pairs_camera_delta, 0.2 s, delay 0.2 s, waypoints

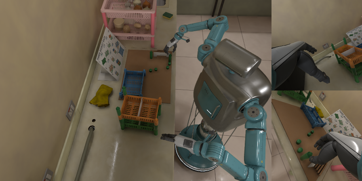R 294 -325 1800, 6 58 81, -95 29 -14, 37, tips 15 21 124, 22 72 125, 4 73 125. L 190 246 1068, -29 16 94, 92 33 23, 96, tips 16 13 123, 21 -104 125, 4 -107 125. Base. Camera 1418, -6 -58 -81

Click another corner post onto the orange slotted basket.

R: position x=+1 y=+8 z=+11 grip=-1 thumb thumb_x=+0 thumb_y=+0 thumb_z=+0 index index_x=+0 index_y=+1 index_z=+0 middle middle_x=+0 middle_y=+1 middle_z=+0 | L: position x=+0 y=+0 z=-1 rotation rx=+0.1 ry=-0.1 rz=+0.1 thumb thumb_x=+0 thumb_y=+0 thumb_z=+0 index index_x=+1 index_y=-1 index_z=-1 middle middle_x=+0 middle_y=+0 middle_z=+0 | base forward=+0 left=+0 turn_left=+0.0
